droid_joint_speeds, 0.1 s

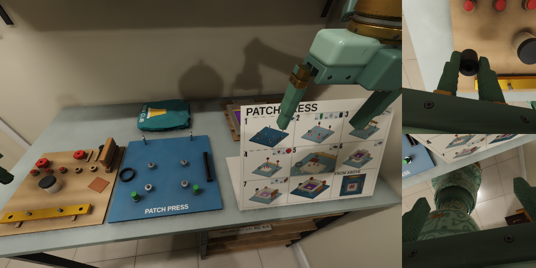R joints 141 47 -97 118 -96 120 -149, 374 -186 325, 0 -1 -100, 1 -100 1, 110. L joints 111 91 -106 96 121 -102 30, 395 560 93, 1 0 -100, -12 -99 0, 23. Torso joints 272. Base. Camera 174 2 490, 71 1 -71, 2 -100 0

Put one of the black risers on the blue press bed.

[0.00, 0.00, 0.00, 0.01, 0.00, 0.00, 0.01, 0.00, 0.04, -0.36, 0.19, 0.23, 0.24, -0.29, 0.72, 0.85, 0.000, 0.000, 0.000, 0.00]
